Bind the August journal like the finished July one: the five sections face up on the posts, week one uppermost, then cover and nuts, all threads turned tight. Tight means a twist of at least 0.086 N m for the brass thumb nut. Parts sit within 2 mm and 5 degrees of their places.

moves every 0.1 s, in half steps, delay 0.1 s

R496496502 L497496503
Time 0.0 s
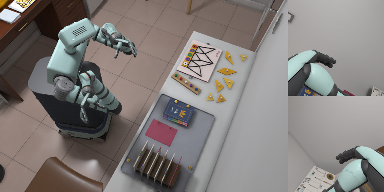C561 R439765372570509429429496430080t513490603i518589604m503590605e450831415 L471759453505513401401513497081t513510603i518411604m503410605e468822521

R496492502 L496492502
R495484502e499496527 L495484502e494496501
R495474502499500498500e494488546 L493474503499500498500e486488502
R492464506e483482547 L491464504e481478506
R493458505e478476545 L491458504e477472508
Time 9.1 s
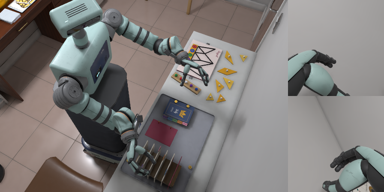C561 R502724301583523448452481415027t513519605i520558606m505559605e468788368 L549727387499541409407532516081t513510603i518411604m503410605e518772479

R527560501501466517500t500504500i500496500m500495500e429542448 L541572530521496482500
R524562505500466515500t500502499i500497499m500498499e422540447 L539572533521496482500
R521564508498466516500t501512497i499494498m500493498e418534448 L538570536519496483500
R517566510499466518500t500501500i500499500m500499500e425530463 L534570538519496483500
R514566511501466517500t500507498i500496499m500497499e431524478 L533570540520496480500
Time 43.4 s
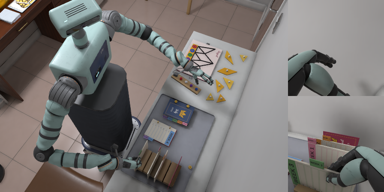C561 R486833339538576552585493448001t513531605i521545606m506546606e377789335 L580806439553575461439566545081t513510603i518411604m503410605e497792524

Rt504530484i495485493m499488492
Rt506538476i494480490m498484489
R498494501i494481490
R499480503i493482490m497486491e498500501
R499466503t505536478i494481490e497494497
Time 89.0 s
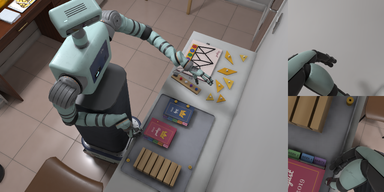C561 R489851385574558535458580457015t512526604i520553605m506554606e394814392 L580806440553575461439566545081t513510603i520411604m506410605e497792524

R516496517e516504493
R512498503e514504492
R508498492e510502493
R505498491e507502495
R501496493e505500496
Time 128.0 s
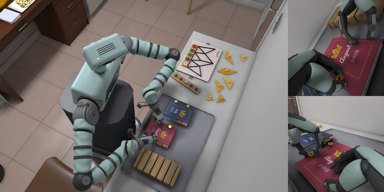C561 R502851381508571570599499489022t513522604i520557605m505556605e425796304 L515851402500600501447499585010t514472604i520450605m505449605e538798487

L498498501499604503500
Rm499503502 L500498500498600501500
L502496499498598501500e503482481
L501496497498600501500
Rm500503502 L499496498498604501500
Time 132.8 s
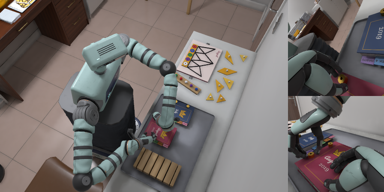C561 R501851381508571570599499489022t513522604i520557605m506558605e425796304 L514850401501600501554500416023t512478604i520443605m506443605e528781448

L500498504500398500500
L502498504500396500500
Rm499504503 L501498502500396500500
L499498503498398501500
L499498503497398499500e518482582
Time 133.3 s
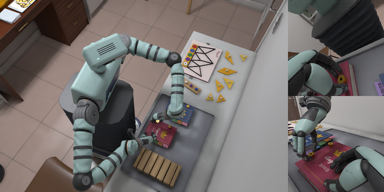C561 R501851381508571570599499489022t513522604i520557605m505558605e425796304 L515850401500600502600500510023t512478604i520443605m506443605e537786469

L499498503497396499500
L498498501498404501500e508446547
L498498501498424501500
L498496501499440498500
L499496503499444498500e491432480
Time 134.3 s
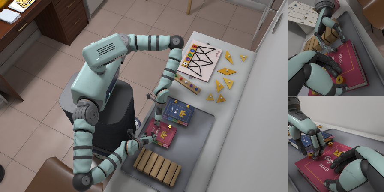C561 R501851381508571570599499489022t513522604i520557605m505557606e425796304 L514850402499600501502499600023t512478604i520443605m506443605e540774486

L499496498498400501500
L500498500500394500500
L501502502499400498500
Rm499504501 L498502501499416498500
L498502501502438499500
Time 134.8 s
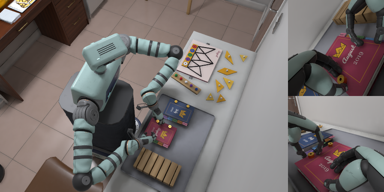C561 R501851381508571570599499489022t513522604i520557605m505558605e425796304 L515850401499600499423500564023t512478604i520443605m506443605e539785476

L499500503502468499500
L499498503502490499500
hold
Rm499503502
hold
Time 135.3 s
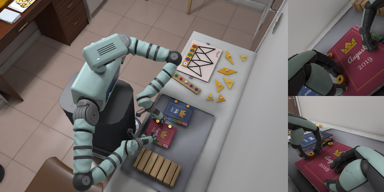C561 R501851381508571570599499489023t513522604i520557605m505558605e425796304 L515851401500600499408500540023t512478604i520443605m506443605e537785468

hold
L499500503
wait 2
Lt500499500m500501500
L498496501t500495500i500504500m500505500
hold
Rm499503502 L499496503502504499500i500504500m500505500
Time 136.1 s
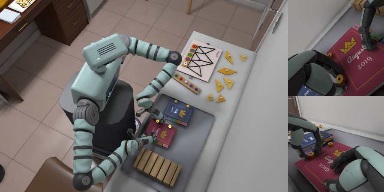C561 R501851381508571570599499489022t513522604i520557605m505558605e425796304 L515851401500600500408500540018t512476604i520445605m506446605e537785467

Rm499503503 L499498503501520497500t500496500i500504500
L501498502500542500500t500496500i500504500m499500500e509506540
L501498502499570503500t500501500i500504500
Rm499503502 L499498503498592501500t500497499i499500500m500503499e516498580
L501498502497602499500t500490497i499503499m500506498
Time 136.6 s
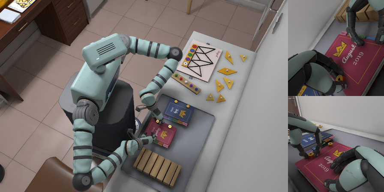C561 R501851381508571570599499489022t513522604i520557605m505557606e425796304 L514851401499600501431499573013t513474605i520450605m505447606e538786476

L501498502500606500500t501482494i498506497m500509496
L501498502501598502500t501481493i499507497m499509496
L498498501499590503500m499509496e497418488
Rm499503501 L498496501499578503500
L504494498498562501500t499484494i499504499m500510496e490440467
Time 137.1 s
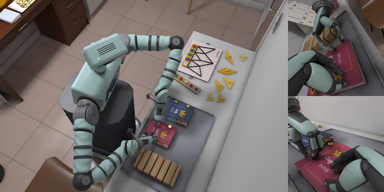C561 R501851381509571570599499489022t513522604i520557605m505557606e425796304 L514851402500600501516499599007t514471604i520453604m504449605e540774485

L505496496497552499500e503520501
L504496498497552499500
L501496502501564502500
L500496500501586502500t497483493
L497496499501600502500
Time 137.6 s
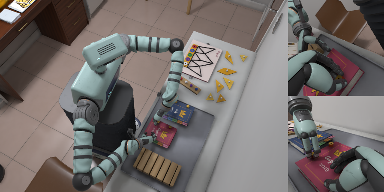C561 R501851381508571570599499489022t513522604i520557605m505557605e425796304 L515851402501600501568499574007t516471604i519453604m505449605e540777484

L497496499498606501500e485536430
L497496499498606501500t495483494
Rm499504502 L495496498500606500500
L495496498502606499500
L495496498502606499500e465494410
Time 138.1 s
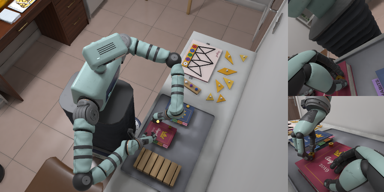C561 R502851381508571570599499489022t513522604i520557605m505556605e425796304 L515851402500600499599500484008t515472604i519453604m505450605e536787467

L495496498502606499500
Rm499505503 L493496499502606499500t494482493i500503499m500508496
L493496499500606500500
Rm499506503 L494496501499606498500e473486457
L495498502499606498500
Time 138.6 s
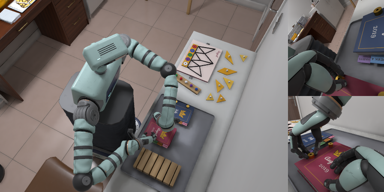C561 R501851381508571570599499489021t513522604i520557605m505555605e425796304 L515851401499600500540500408008t514471604i520453604m505449605e528786448

Rm499507503 L495496502502606499500
L496496502502606499500e495492493
L497498503499606498500e503486503
Rm500507502 L497498503499598498500i499501499m500511495
L498496505500580500500
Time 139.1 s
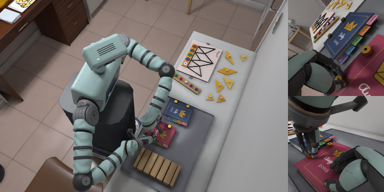C561 R501851381508570571599499489022t513522604i520557605m505556605e425796304 L515851401500600500446500416008t512471604i520454604m505448605e525783445

Rm499507502 L500496504500552500500
L500496504499524498500
hold
hold
Lt497487495m499508497
Lt499495499i500501500m500503499
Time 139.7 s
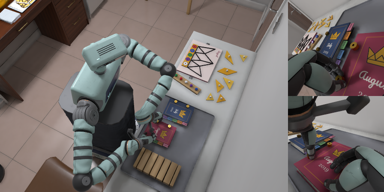C561 R501851381508570570599499489022t513522604i520557605m506557605e425796304 L514851401500600500422500438009t512472604i520453604m506448605e528787449

Lt500501500i500499500m500499500
Lt500501500i500498500m500499500
Lt500501500i500497500m500498500
Lt499501500i500497500m500497500
L501498502t499505499i500494500m500495499
Li500493501m500497500
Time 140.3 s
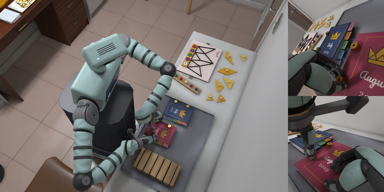C561 R501851381508571570599499489023t513522604i520557605m506558605e425796304 L515851401500600500422500438015t513475605i520450604m506445606e528786449

Rm498506503 Li500495501
Lt500501500
L499498503500496500500m499500500
L499496503500480500500
L501494502500458500500i500499500
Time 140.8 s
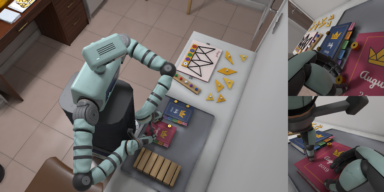C561 R501851381508571570599499489023t513522604i520557605m505558606e425796304 L514851402500600500424500435023t512479604i520444605m506443605e528786449

Rm499505502 L501494502500430500500
L499494503500408500500
L498496501500398500500
L500496500500396500500
L501496502498396501500
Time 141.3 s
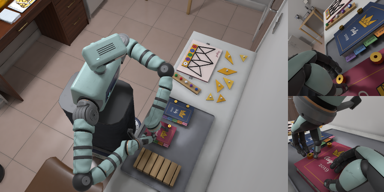C561 R501851381508570570599499489023t513522604i520557605m505558606e425796304 L514851402501600501491501400023t512479604i520443605m505443605e524779443

L501498502498396501500
L501498502500398500500e525522537
L499498503500398500500e535538555
L499498503499396503500e539548570
Rm499504502 L501498502499396503500
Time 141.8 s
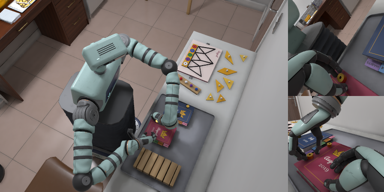C561 R501851381508570570599499489023t513522604i520557605m505558605e425796304 L514850401501600500572500431023t512479604i520443605m505443605e529782450

L499498503500398500500
L499498503500396500500
L499498503498396501500
L501498502498396501500e519486583
L501498502499396498500
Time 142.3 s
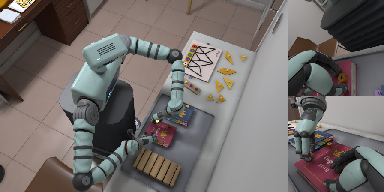C561 R501851381508571570599499489022t513522604i520557605m505557605e425796304 L514850401500600501594500533023t512479604i520443605m505443605e538787473

L499498503499400498500
L496498502497418499500
L498496501498438501500e498434501
L499498503498444501500e492424482
L497498503500444500500e494458487
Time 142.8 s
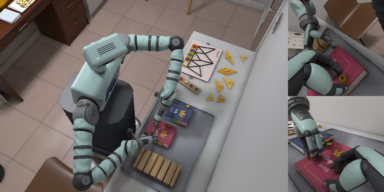C561 R501851381508571570599499489022t513522604i520557605m505557605e425796304 L515851401500600501543499590023t512479604i520443605m505443605e540772483

L493496503501442502500e506532524
L498498501500436500500e510576537
L504496500499428498500
L503498501497412499500
L500498500497400499500
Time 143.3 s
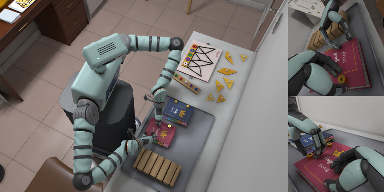C561 R501851381508571570599499489022t513522604i520557605m505557605e425796304 L515850402500600501483499598023t512479604i520443605m505443605e540778487

L499498498499394498500e492532438
Rm499504501 L500500500500398500500
L498502501499414498500
L498502501501436497500t501500500e486494434
L499500503502464499500
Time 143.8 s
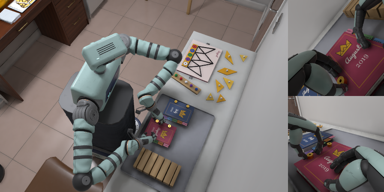C561 R501851381508571570599499489023t513522604i520557605m506558605e425796304 L515851401500600499416500554023t512479604i520443605m505443605e538787473

Rm499503502
hold
Rm498502502
hold
L495498504
L493498505502502499500
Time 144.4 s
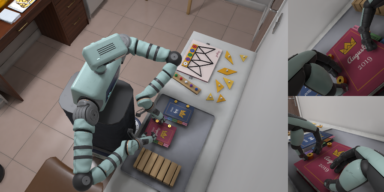C561 R501851381508571570599499489022t513522604i520557605m505558605e425796304 L515851401500600500408500540024t513479604i520443605m505443605e537785467

hold
L499498503
Rm499502502
hold
Lt500497500i500502500m500504500
Lt500495500i500504500m500505500
Lm500505500
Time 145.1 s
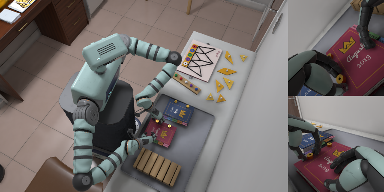C561 R501851381508571570599499489022t513522604i520557605m505557605e425796304 L514851402500600500409500541023t513479604i520443605m505444605e537785467

Lt500496500i500504500m500505500
Lt500496500i500504500m500505500
Lt500501500i500504500m500505500
Rm500503501 Li500504500m500500499
Lt500498500i500499500m500502499
Lt501490498i499503499m500505498
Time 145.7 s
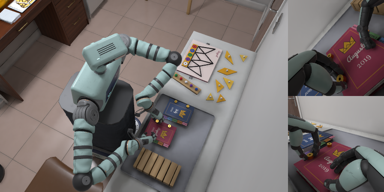C561 R501851381508571570599499489022t513522604i520557605m506557605e425796304 L514851402500600500409500541013t513476605i520450605m505450606e537785467

Rm499503502 Lt501483495i499506498m500509497
L499498503500504500500t501489496i499505498m500507497
L499498503500522500500t501488496i499505498m500508496
L498498501500544500500t501488496
L498496501499572503500
L498496501499594503500t501487496i499505498e515496583
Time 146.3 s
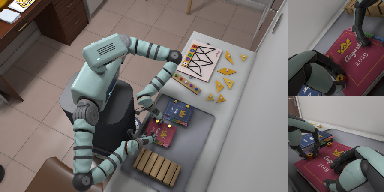C561 R501851381508571570599499489022t513522604i520557605m506557605e425796304 L514851402501600501417500556010t513473604i520450605m506450606e538786472

L499498503500604500500t501485495i499506498m499510496
L497498503500604500500t501483494i499507498m499510495
L497498503500598500500t501482494m499511495
L496498502499592503500e497414484
Rm498504501 L499498503499580503500
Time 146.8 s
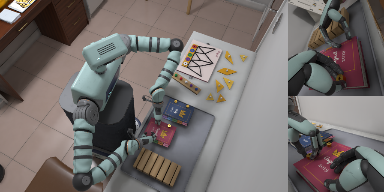C561 R501851381508571570599499489022t513522604i520557605m506557605e425796304 L514851402501600501486499599010t513472604i520450605m505450606e540780488

L502496499497564499500e495462474
Rm498504502 L501496497499558498500e505540507
L500496500500564500500
L500496500500580500500
L498496501500598500500
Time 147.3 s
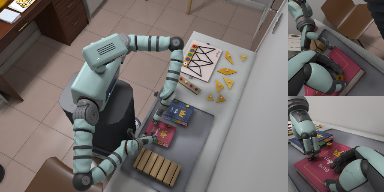C561 R501851381508571570599499489022t513522604i520557605m505557605e425796304 L514851402501600501556499583009t514472604i520450605m505451606e540776484

Rm499504502 L498496501498606501500
L498496501498606501500e484526424
L498496501500606500500
L499496503500608500500
Rm500504502 L499496503499606498500
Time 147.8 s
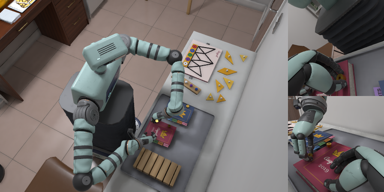C561 R501851381508571570599499489022t513522604i520557605m505557605e425796304 L514851402500600500600500501009t514472604i520450605m505451606e537787469

L499496503501606497500e465490419
L499496503501608497500
Rm499505502 L501496502499606498500
L501496502499606498500e471488454
L502496504498606496500
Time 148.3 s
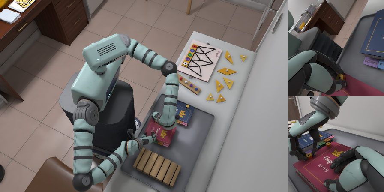C561 R501851381508571570599499489022t513522604i520557605m506557605e425796304 L514851402499600499556500417009t514472604i520450605m505450606e529786450

Rm499504502 L501496502499608498500
L501496502499606498500e493494490
L501496502499604498500t499484494m499512494e500490500
L503496501499600498500e506494508
Rm498503502 L503496501500586500500
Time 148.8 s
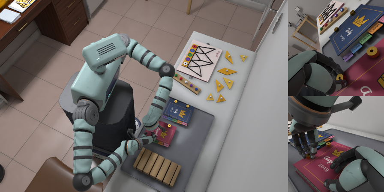C561 R501851381508571570599499489023t513522604i520557605m506558605e425796304 L514851402499600499459499409009t514472604i520450605m505450606e526784445

L501496502500564500500
Rm498502502 L501496502500532500500
L501496502500508500500
Lt499486495i499505498m500510495
Lt500484494i499506498m500511494
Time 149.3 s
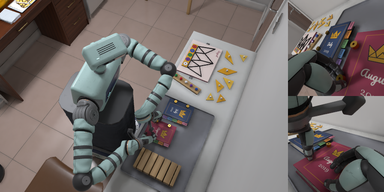C561 R501851381508571570599499489022t513522604i520557605m505558606e425796304 L514851402499600500421499439009t513472604i520451605m504451606e528786449

Lt500488496i499504498m500508496
Rm499502501 Lt500496499i500501500m500502499
Lt500501500i500499500m500499500
Lt500501500i500499500m500498500
Lt500502500i500498500m500498500
Lt500502500i500497500m500497500
Lt500505500i500494500m500493500
Lm501494499
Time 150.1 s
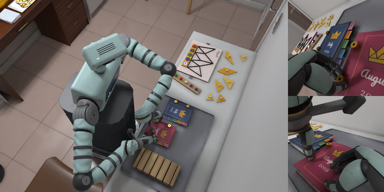C561 R501851381508571570599499489022t513522604i520557605m505558605e425796304 L514851402499600500421500438015t513476605i520448605m504448606e528786449

Lt500502500
hold
L498496501500496500500m501500500
L498496501500480500500
L499496503500456500500
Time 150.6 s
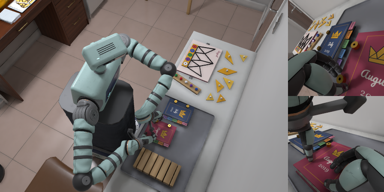C561 R501851381508571570599499489022t513522604i520557605m505557605e425796304 L514851402500600500424500436023t513478605i520443605m505442605e528786449

L499494503500428500500
L499494503500406500500
L500494500500396500500
Rm499501501 L498496501500396500500
L499498503500396500500
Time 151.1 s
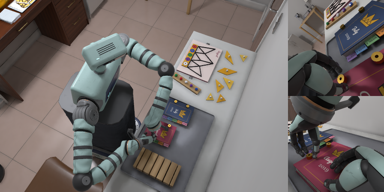C561 R501851381508571570599499489022t513522604i520557605m505558605e425796304 L514850402500600500492500400023t513478605i520443605m506443605e524778443

L501498502500396500500
L501496502498398501500e528522540
L499496503498398501500e538538556
L499498503500396500500e538548571
L499498503500396500500
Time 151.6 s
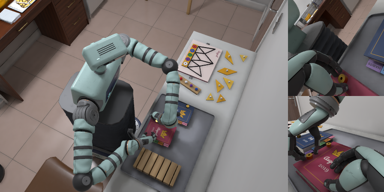C561 R501851381508571570599499489022t513522604i520557605m505557605e425796304 L514850402501600500573499432023t513478605i520443605m506443605e530781451

L499498503498396501500
L499498503498396501500
L501498502498398501500
L501498502500398500500
L499498503500396500500e513470569
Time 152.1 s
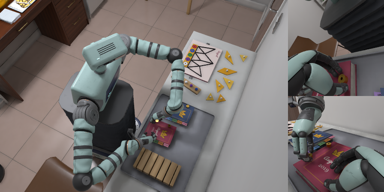C561 R501851381508571570599499489022t513522604i520557605m505557605e425796304 L514850402501600501597499524023t513478605i520443605m506443605e538786474

L499498503497400499500
L498498501497416499500
L498498501498432501500e497428493
L496498502500440500500e494432485
L495498502501438502500e500494511
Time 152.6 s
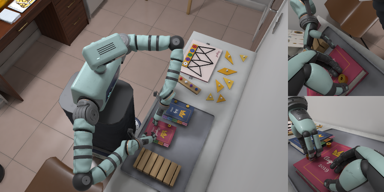C561 R501851381508571570599499489022t513522604i520557605m505557605e425796304 L514851402501600501540499592023t513478605i520443605m506443605e540772484

L495496502499434503500e507558532
L501498502497430499500
L504498500499418498500
L502496499500404500500
L499496498499396498500
